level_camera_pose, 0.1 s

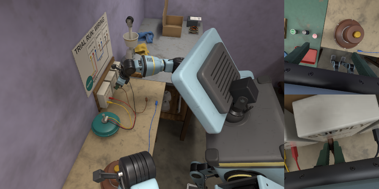R -183 838 880, -47 88 11, 21 -1 98, 13. L -70 624 176, -24 97 5, 23 0 97, 110. Base. Camera 922, -1 72 69, 100 2 0
R454710470453588511521499598013 L482656294476597505523500597110 B500500500

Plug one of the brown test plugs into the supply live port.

R455710470453587511521499598000
